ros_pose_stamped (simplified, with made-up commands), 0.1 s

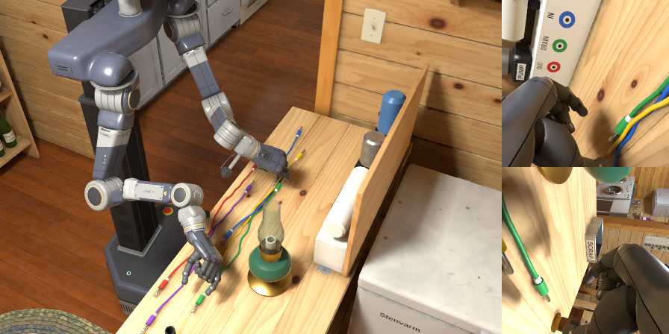R 438 -526 70, -11 -76 -64, 99 -14 0, 37, tips 15 10 125, 15 81 125, 6 43 74, -10 40 66, -21 39 60. L 505 -56 70, 9 53 -85, -98 17 1, 38, tips 15 -10 125, 15 -81 125, 6 -43 74, -10 -40 66, -21 -39 60. Base. Camera 842 -1230 1235, -25 69 -68, 94 33 -1
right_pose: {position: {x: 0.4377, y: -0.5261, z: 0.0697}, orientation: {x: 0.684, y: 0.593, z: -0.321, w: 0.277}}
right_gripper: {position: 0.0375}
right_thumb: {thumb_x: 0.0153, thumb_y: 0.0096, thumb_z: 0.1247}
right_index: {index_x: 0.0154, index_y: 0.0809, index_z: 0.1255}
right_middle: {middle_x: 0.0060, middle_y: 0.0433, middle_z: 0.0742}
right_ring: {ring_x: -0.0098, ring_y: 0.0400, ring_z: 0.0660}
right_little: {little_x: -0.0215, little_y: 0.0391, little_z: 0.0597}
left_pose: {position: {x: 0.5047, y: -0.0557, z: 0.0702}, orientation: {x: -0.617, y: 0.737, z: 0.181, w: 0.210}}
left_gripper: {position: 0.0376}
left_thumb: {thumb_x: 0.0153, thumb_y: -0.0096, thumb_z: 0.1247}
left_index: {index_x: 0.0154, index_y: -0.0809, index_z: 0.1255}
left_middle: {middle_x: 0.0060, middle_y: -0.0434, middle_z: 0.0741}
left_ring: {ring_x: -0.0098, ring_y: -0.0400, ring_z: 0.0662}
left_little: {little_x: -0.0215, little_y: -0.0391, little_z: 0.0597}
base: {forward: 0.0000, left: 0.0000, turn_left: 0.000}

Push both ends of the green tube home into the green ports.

right_pose: {position: {x: 0.4402, y: -0.5275, z: 0.0568}, orientation: {x: 0.684, y: 0.593, z: -0.320, w: 0.279}}
right_gripper: {position: 0.0234}
right_thumb: {thumb_x: 0.0152, thumb_y: 0.0191, thumb_z: 0.1247}
right_index: {index_x: 0.0154, index_y: 0.0688, index_z: 0.1255}
right_middle: {middle_x: 0.0060, middle_y: 0.0433, middle_z: 0.0741}
right_ring: {ring_x: -0.0098, ring_y: 0.0402, ring_z: 0.0660}
right_little: {little_x: -0.0213, little_y: 0.0391, little_z: 0.0597}
left_pose: {position: {x: 0.5077, y: -0.0575, z: 0.0581}, orientation: {x: -0.617, y: 0.737, z: 0.178, w: 0.210}}
left_gripper: {position: 0.0233}
left_thumb: {thumb_x: 0.0153, thumb_y: -0.0196, thumb_z: 0.1247}
left_index: {index_x: 0.0154, index_y: -0.0688, index_z: 0.1255}
left_middle: {middle_x: 0.0060, middle_y: -0.0434, middle_z: 0.0740}
left_ring: {ring_x: -0.0098, ring_y: -0.0400, ring_z: 0.0660}
left_little: {little_x: -0.0213, little_y: -0.0391, little_z: 0.0597}
base: {forward: -0.0001, left: 0.0000, turn_left: 0.000}
